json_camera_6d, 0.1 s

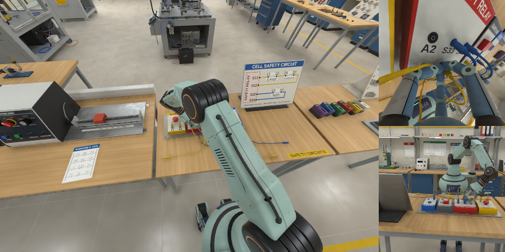R 48 -16 815, 62 47 63, 79 -36 -50, 2, tips 0 -5 142, 10 3 145, -10 2 145. Base. Camera 716, 0 -58 -81
{"arm": {"position": [0.048, -0.016, 0.815], "rotation": [0.006, -0.804, 0.595, 0.786, -0.364, -0.500], "gripper": 0.002, "thumb": [0.000, -0.005, 0.142], "index": [0.010, 0.003, 0.145], "middle": [-0.010, 0.002, 0.145]}, "base": [0.000, 0.000, 0.000]}

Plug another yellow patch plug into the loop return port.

{"arm": {"position": [0.048, -0.016, 0.816], "rotation": [0.006, -0.804, 0.595, 0.786, -0.364, -0.500], "gripper": 0.013, "thumb": [0.000, -0.018, 0.146], "index": [0.015, 0.009, 0.146], "middle": [-0.015, 0.008, 0.146]}, "base": [0.000, 0.000, 0.000]}
